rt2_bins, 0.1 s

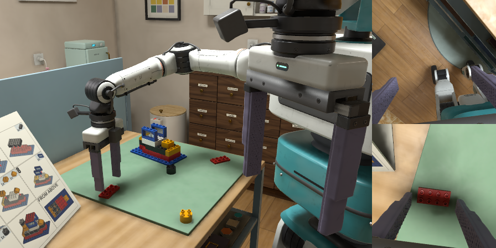R 446 -434 892, -1 0 -100, -70 -71 1, 77. L 339 155 1145, 0 0 -100, 0 -100 0, 128. Base. Camera 599 431 1354, -39 -86 -33, -91 42 0

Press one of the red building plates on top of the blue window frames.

0 128 128 128 128 128 128 102 128 128 128 128 128 128 0 128 128 128
